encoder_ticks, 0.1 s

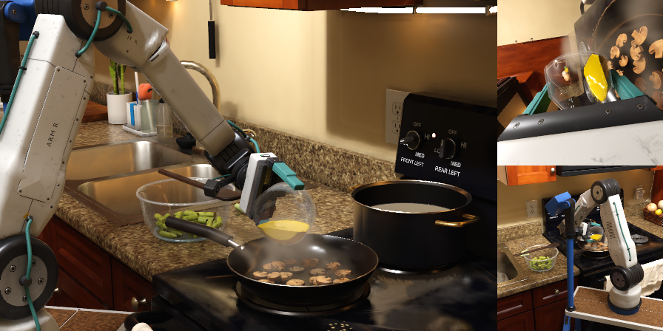R joints -57 18 121 -68 88 45, 642 219 136, 64 -72 -28, -26 14 -96, 102. Camera 881 -1125 559, -22 95 -24, 98 22 -2
1399,2256,3422,1276,3045,2563,102

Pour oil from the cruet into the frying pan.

1398,2256,3423,1276,3047,2562,92
